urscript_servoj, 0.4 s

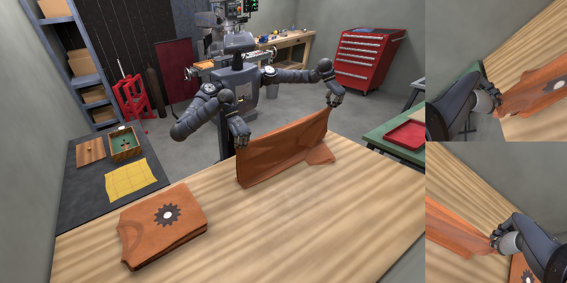R joints 60 56 -31 120 62 -102 43, 504 -284 1048, -1 0 -100, 100 0 -1, 0, tips 15 37 125, 22 52 126, 1 51 125, -13 47 121, -28 49 109. L joints 67 66 -40 120 68 -94 44, 500 310 1049, 0 0 -100, -100 -1 0, 0, tips 15 -37 125, 21 -52 126, 4 -53 126, -13 -47 122, -28 -49 110. Torso joints 636. Base. Camera 1058 -684 1576, -73 33 -59, 47 87 -10
servoj([1.0558, 0.9848, -0.5425, 2.0946, 1.0821, -1.7825, 0.7471]) # right
rq_move(255) # right
set_thumb([0.015, 0.037, 0.125]) # right
set_index([0.022, 0.052, 0.126]) # right
set_middle([0.001, 0.051, 0.125]) # right
set_ring([-0.013, 0.047, 0.121]) # right
set_little([-0.028, 0.049, 0.109]) # right
servoj([1.1619, 1.1522, -0.7047, 2.0867, 1.1812, -1.6340, 0.7601]) # left
rq_move(255) # left
set_thumb([0.015, -0.037, 0.125]) # left
set_index([0.021, -0.052, 0.126]) # left
set_middle([0.004, -0.053, 0.126]) # left
set_ring([-0.013, -0.047, 0.122]) # left
set_little([-0.028, -0.049, 0.110]) # left
set_torso([0.636])
set_base([0.000, 0.000, 0.0000])

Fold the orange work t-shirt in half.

servoj([1.0451, 0.9804, -0.5501, 2.0849, 1.0666, -1.7676, 0.7412]) # right
set_thumb([0.021, 0.079, 0.100]) # right
set_index([0.018, 0.027, 0.113]) # right
set_middle([0.005, 0.040, 0.119]) # right
servoj([1.1472, 1.1515, -0.7107, 2.0808, 1.1676, -1.6172, 0.7564]) # left
set_thumb([0.021, -0.079, 0.101]) # left
set_index([0.019, -0.028, 0.114]) # left
set_middle([0.005, -0.040, 0.119]) # left
set_ring([-0.013, -0.048, 0.122]) # left
set_little([-0.028, -0.050, 0.109]) # left
set_base([0.000, 0.000, 0.0004])
